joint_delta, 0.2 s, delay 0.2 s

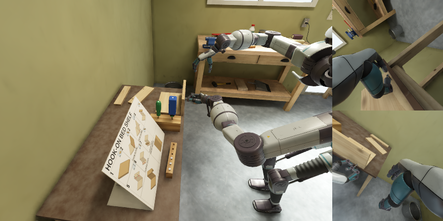R joints 114 84 -80 115 69 -61 36, 682 -470 165, 1 0 -100, 100 0 1, 90, tips 21 3 153, 30 113 155, 6 113 154. L joints 94 13 -92 94 -13 -36 -16, 783 -285 12, 98 -17 -11, 19 95 24, 9, tips 24 -37 134, 26 -79 135, 9 -55 90. Torso joints 371. Base. Camera 812 788 727, 10 -78 -62, -99 -13 1

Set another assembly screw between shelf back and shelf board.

R500500500500500500500501t500500500i500500500m500500500 L499502500505499497499499t500500500i500501500m500500503 B500500500
